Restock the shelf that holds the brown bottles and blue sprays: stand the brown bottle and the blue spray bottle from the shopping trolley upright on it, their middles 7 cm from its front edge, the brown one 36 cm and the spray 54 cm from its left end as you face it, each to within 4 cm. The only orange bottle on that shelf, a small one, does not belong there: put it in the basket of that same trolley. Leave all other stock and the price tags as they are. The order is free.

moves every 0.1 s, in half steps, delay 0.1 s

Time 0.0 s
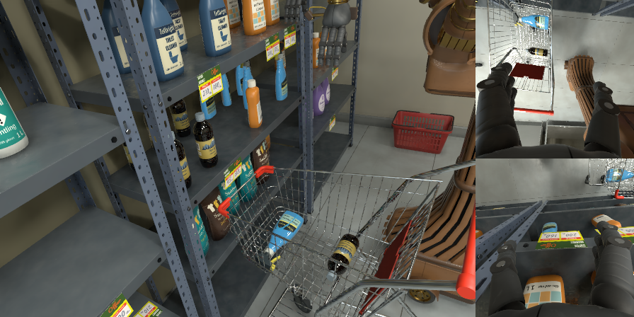C532 R554562620500600500449500414126t500425645i523574647m500574647r477574647e635533611 L566573501499600500551500586126t500576645i523426647m500426647r477426647e622515436

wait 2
L502502501501498498500
L502504504503496497500
L502506507504492495500
L505508509505490494500
L505510512506486492500
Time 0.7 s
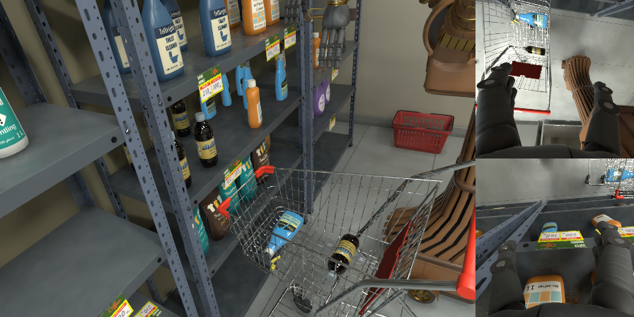C532 R554562620500600500449500414126t500425645i523574647m500574647r477574647e634533611 L567575502502600502548497588126t500576645i523426647m500426647r477426647e621515436

L506514515508482491500
L506516518507480488500
L506516521509478486500
L508518522510474485500
L508520525511472481500
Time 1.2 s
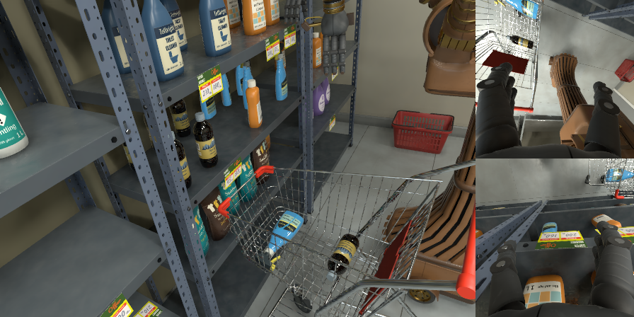C532 R554562620500600500449500414126t500425645i523574647m500574647r477574647e634533611 L568579507512599511529486595126t500576645i523426647m500426647r477426647e618517436

L509520526511468478500
L508520528511464475500
L510520529510462472500
L510520532509460471500
L509520533507458467500
